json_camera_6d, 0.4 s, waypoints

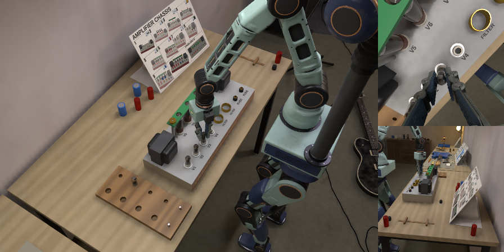R 56 31 1365, 1 62 79, 92 -31 23, 19. Base. Camera 2040, 0 -62 -79
{"arm": {"position": [0.056, 0.031, 1.365], "rotation": [-0.380, -0.724, 0.576, 0.925, -0.305, 0.226], "gripper": 0.019}, "base": [0.000, 0.000, 0.000]}

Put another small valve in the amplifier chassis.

{"arm": {"position": [0.056, 0.037, 1.373], "rotation": [-0.381, -0.724, 0.575, 0.925, -0.305, 0.228], "gripper": 0.012}, "base": [0.000, 0.000, 0.000]}
